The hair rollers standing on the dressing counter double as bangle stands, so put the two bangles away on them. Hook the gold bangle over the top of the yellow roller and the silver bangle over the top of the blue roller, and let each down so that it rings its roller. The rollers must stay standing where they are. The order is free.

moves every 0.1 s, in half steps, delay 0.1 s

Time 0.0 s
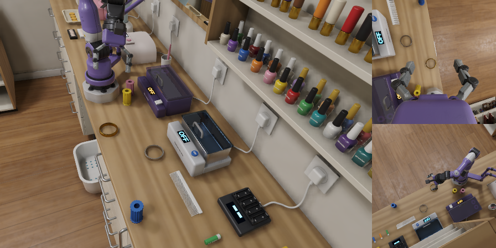C542 R454619429501585447407482469082

hold
R504504498498498502500
R510510496494494506500
R520524492490488510500
R530538485488480514500
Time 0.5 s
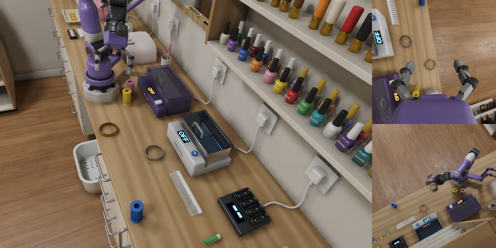C542 R455620428500583444408478467082

R538550481486474514500
R544558479484470512500
R549566477488466506500
R553570477492464500500
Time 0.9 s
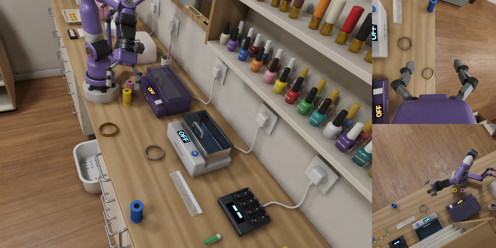C542 R464632424504577436420464452082

R556576479496464492500
R556580479498464484500
R556580479501470478500
R556578481507476472500
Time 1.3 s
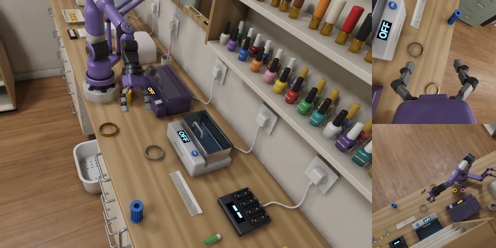C542 R476649418525574438432468434082

R552576483509480468500
R548574483509488466500
R540566483509494468500
R532554487509498472500
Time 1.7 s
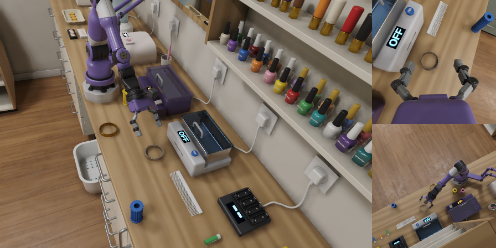C542 R487666414549569447435488425082

R522540491506500480500
R512530494504500488500
R506518496502500494500
hold
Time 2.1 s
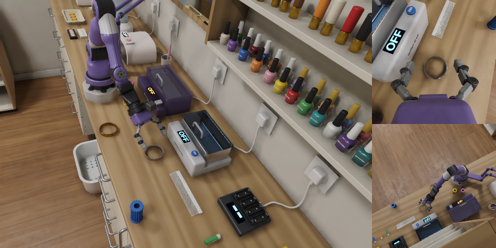C542 R491674412558565450435499424082

hold
R500502500
R498510498
R498520498
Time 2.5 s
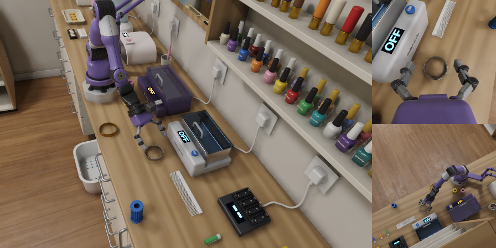C542 R492675412558564450435500424082

R498532498502500498500
R496538498
R498536500500500500500
R500528500
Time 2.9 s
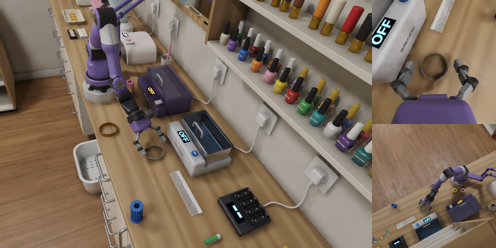C542 R491682412558564450435501424082

R500518500
R498510500
R498506500
R500502500
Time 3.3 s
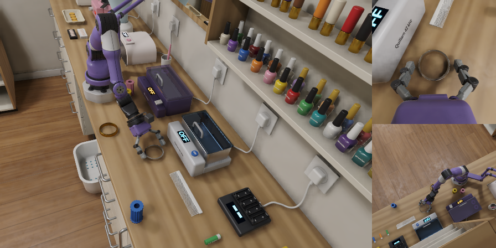C542 R491686412558564450435500424082

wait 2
R500500500500500500460
R500500500500500500460
R500500500500500500460
hold
R500500500500500500460
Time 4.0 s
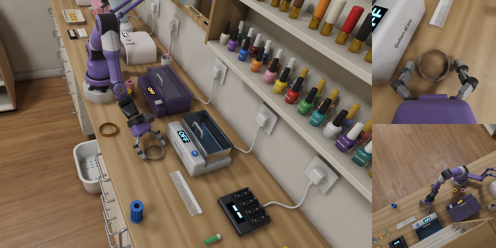C542 R491686412558564450435500424079

R500502500500500500490
R500498500500500500490
R500486498500500500490
R500470490
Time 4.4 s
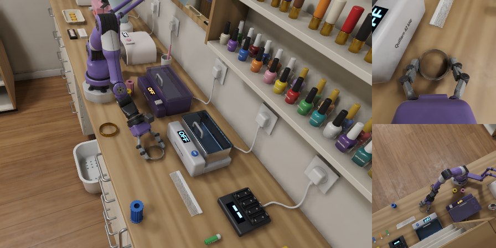C542 R491686412558564450435500424066

R495456466500502500500
R493446440500504500500
R492448420498506498500
R490454408498506498500
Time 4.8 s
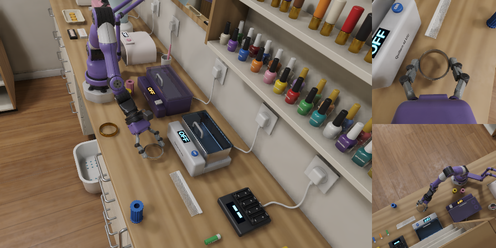C542 R490677405558564450434501425066

R488462402498506498500
R488466400496506498500
R490472400496506498500
R488476400498508498500
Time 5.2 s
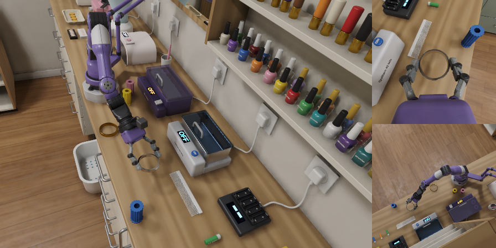C542 R488668384556563447431500428066

R488480400498508498500
R488486404496506498500
R490494416496506498500
R492500432
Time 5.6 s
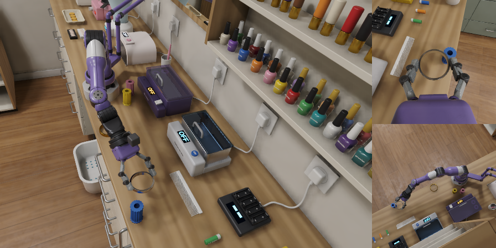C542 R485663362554562444428500431066

R497508456
R499512476498502500500
R500510490
hold
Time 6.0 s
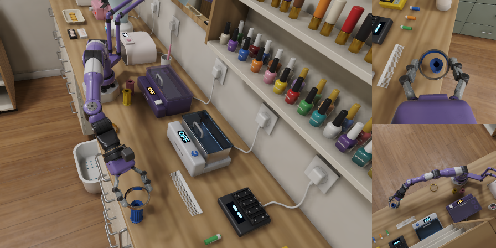C542 R484664352553561442426500432066

hold
hold
R502510496500500498500
R502522492
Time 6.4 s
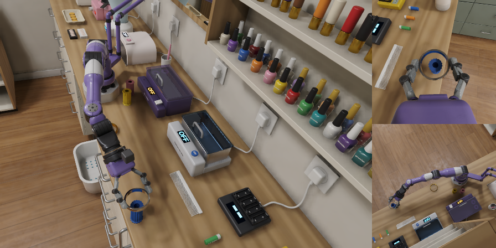C542 R484665351553561441426500433066

R500542494
R500558498
R500560500
R500554502
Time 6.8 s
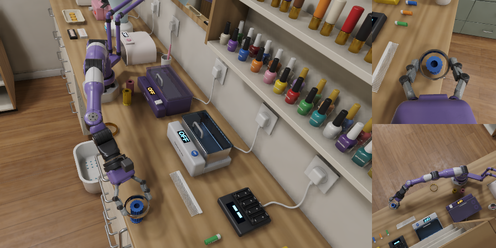C542 R484674350554561441426500433066

R500546502
R500536500
R500524500
R500514500
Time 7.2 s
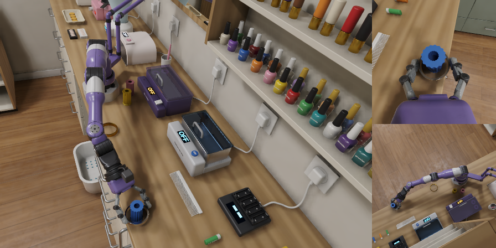C542 R484684350554561441426500433066

R500506500
hold
hold
R500504500502502500516
hold
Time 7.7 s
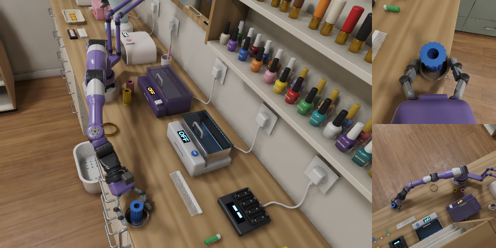C542 R484685350554560441426500433066

R500502502500500500500
hold
hold
hold
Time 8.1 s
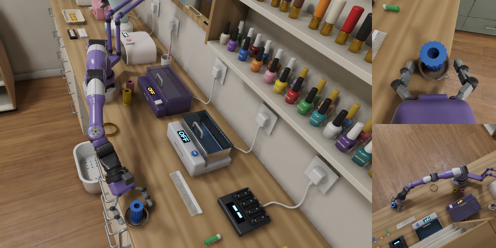C542 R484686350553561441426500433082

hold
hold
R500484500
R498468502
R492458518504500504500
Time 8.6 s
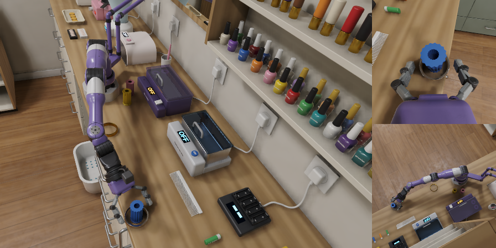C542 R484683350553561441426500433082

R483456540508498506500
R472462565510498510500
R462470585512498514500
R460478593516498516500
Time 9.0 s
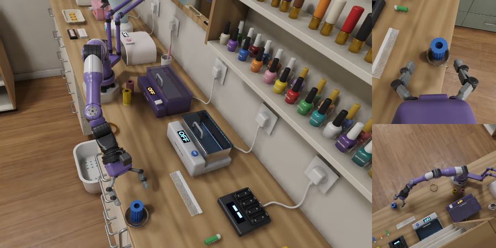C542 R479675361550567445426500433082

R460484595516498516500
R458488595516498516500
R458492597518498514500
R458496597518498516500
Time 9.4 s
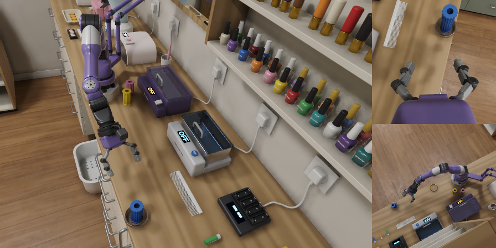C542 R470671382543578453427499432082

R458498597516498516500
R458500597518498516500
R458500595518498516500
R456502597518498516500
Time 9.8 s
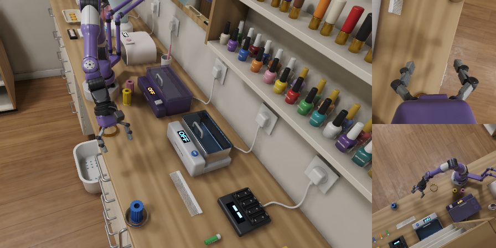C542 R461670403534587464428500431082

R456506597518498516500
R458508595516498516500
R462510589516498516500
R468514575514498514500
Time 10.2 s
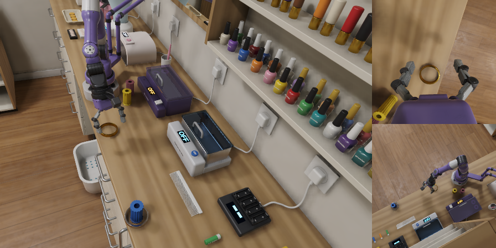C542 R452671424525593474428499430082

R473516559512498510500
R481516540508498506500
R491514522504500504500
R496510510
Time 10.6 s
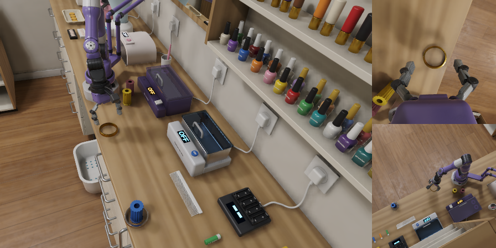C542 R447674435519596481429500429082

hold
hold
hold
R500510498502500500500
R498522496
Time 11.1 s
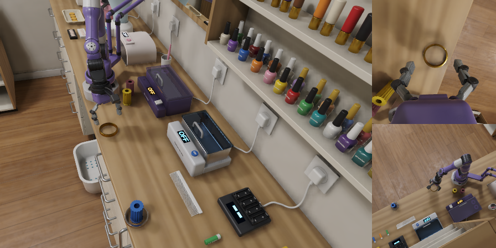C542 R446675436518596481429500430082

R498532496
R498536498
R498534500
R500528500
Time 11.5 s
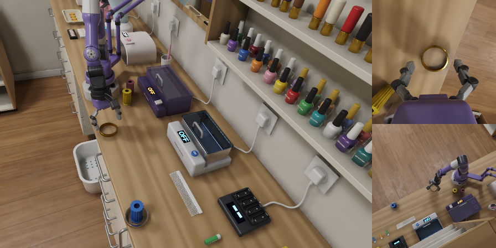C542 R446682436518597482429501429082

R500518500
R500510500
R500504500
hold
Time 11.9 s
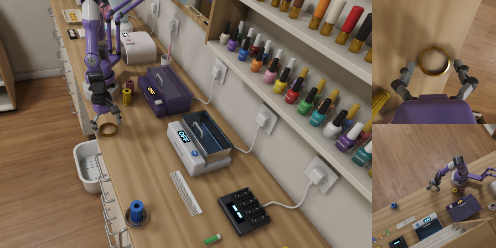C542 R446686436518597482429501430082

hold
R500500500500500502460
R500500500500500502460
R500500500500500500460
hold
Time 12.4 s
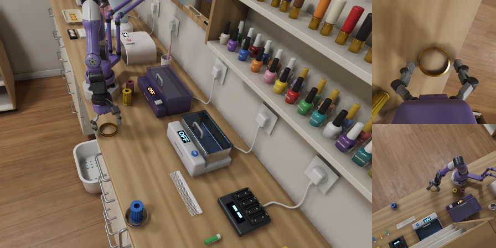C542 R446686436518597482429500429082

R500500500500500500460
R500502500500500500460
R500502500500500500490
R500502500500500500490
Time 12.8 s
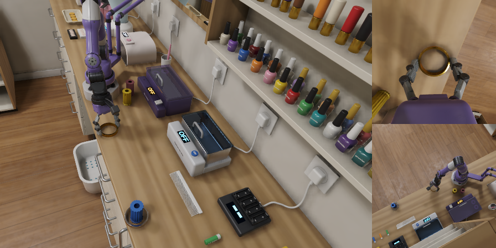C542 R446686436518597482429500430065

R500492502502498500490
R500476504502494500500
R502466508500484502500
R504468514500474504500
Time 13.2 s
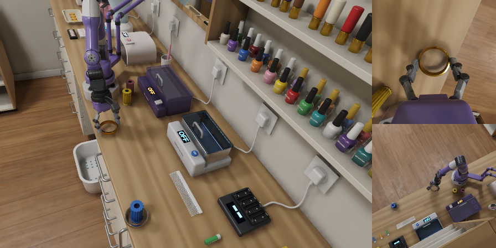C542 R446683436518597483432500427065

R506472518502466504500
R506476520502462504500
R506480520502462504500
R504484520504462504500
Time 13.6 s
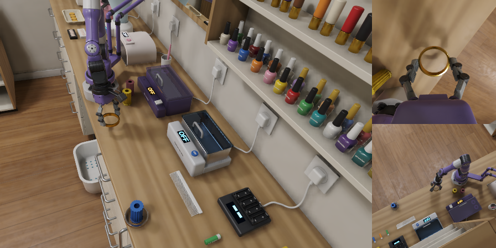C542 R447677440519598489453499412065

R504486520504462504500
R506486520502462504500
R507488522502462502500
R505490522502462502500
